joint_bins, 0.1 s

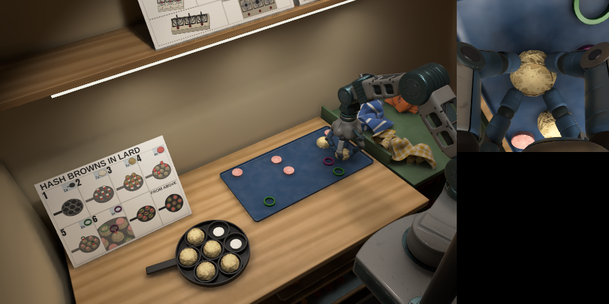R joints 72 -74 45 84 0 51 -31, 566 -141 35, 0 0 -100, 84 54 0, 43, tips 0 -31 156, 31 0 156, 0 31 157, -30 0 156. Torso joints 579. Base. Camera -227 685 1024, 69 -30 -66, -47 -88 -9

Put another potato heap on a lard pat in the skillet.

128 128 126 128 128 130 128 44 128 128 128 128 128 128 128 128 128 128 128 128 128 128 128 128
